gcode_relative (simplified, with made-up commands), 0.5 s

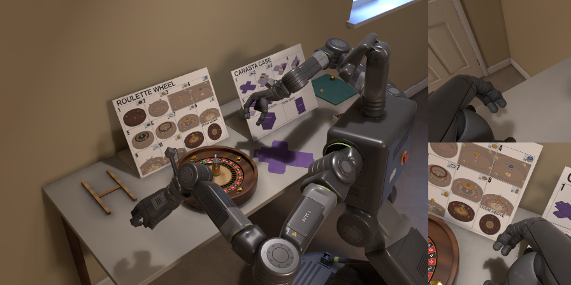R 457 -32 950, 8 37 -93, 97 -24 -2, 44, tips 15 17 124, 23 76 126, 6 76 125, -10 40 66, -22 39 59. L 439 542 926, 37 -14 -92, -36 -93 0, 44, tips 15 -17 124, 24 -76 125, 6 -76 125, -10 -40 66, -21 -38 59. Base. Camera -211 1104 1824, 48 -64 -60, -80 -60 1

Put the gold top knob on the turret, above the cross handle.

T1 G91 G1 X-4.2 Y-116.0 Z22.8 A-3.0 B1.0 C-4.8 S34.7
T1 M100 (thumb) 0.4 4.8 -0.3
T1 M100 (index) 0.0 -3.0 -0.4
T1 M100 (middle) 0.0 -4.1 -0.4
T2 G91 G1 X-0.4 Y0.1 Z0.1 A0.0 B0.0 C0.0 S43.8
